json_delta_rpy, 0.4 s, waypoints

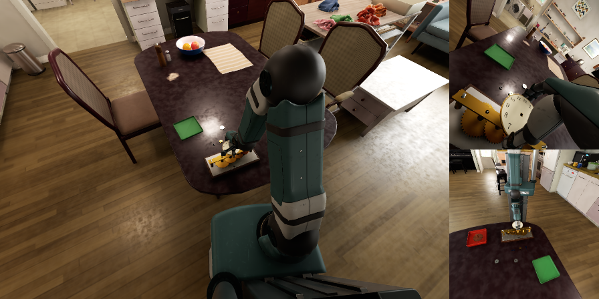R 481 99 145, 2 0 -100, 98 20 2, 82, tips 16 0 125, 24 97 126, 7 97 125. Base. Camera 10 168 863, 54 -4 -84, -8 -100 0

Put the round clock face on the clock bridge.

{"arm": {"position": {"x": 0.2, "y": 0.3, "z": -5.7}, "rotation": {"roll": 0.0, "pitch": -0.5, "yaw": 0.0}, "grip": 0.70, "thumb": {"thumb_x": 0.7, "thumb_y": 24.0, "thumb_z": -0.2}, "index": {"index_x": -1.1, "index_y": -12.0, "index_z": 1.2}, "middle": {"middle_x": 0.1, "middle_y": -11.5, "middle_z": 0.0}}}
